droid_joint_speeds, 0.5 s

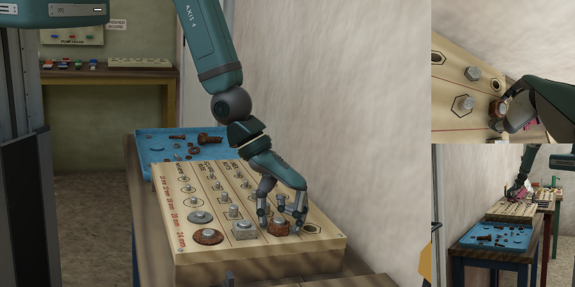R joints 10 81 74 -13 -17, 690 -108 92, 1 -18 -98, 100 5 0, 29, tips 15 17 124, 15 77 126, 6 44 70. Torso joints 906. Base. Camera 817 -826 486, -32 89 -32, 93 36 5

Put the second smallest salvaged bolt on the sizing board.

[0.00, -0.09, 0.10, -0.01, -0.01, 0.71, 0.000, 0.000, 0.000, 0.000, 0.000, 0.000, 0.000, -0.002, 0.005, 0.000, 0.000, 0.000, 0.000]
